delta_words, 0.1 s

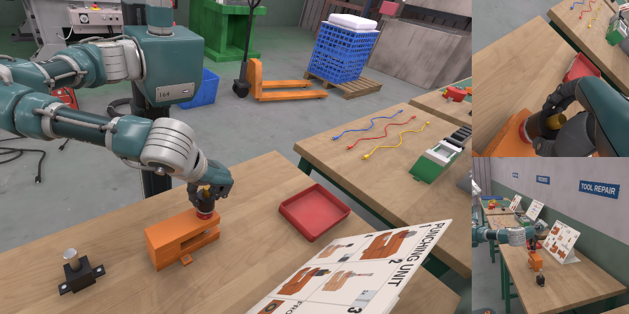R -10 440 401, -1 100 -2, 73 2 69, 35, tips 18 22 124, 24 72 125, 6 72 125, -10 43 56, -22 42 51. Base. Camera 593, 8 61 79, 99 -14 0

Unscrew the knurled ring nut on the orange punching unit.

R right 1 down 1 away 1 tipaway 1 ccw 30 close 15t499529490i498488497m500490497r500500500l500500500 B500500500
